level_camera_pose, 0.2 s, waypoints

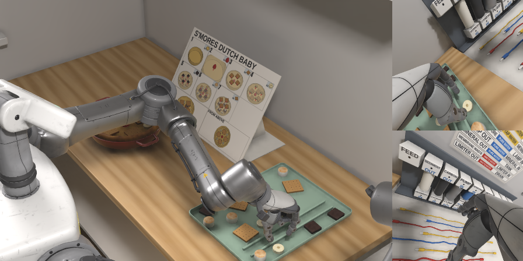R 438 927 850, 0 100 0, 97 0 24, 104, tips 9 -10 133, 25 112 135, 7 113 135, -11 113 131. L 196 1100 1127, -1 100 0, -90 -1 -44, 22, tips 14 -24 134, 16 -77 136, 7 -47 80, -10 -43 71. Base. Camera 1163, -1 57 82, 100 1 0
R610732462500600500597500524104t500500500i500500500m500500500r500500500 L549775532499600500410499456022t500500500i500500500m500500500r500500500 B500500500

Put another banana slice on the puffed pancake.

R609732463 L549778532500600500410500456022t500499500
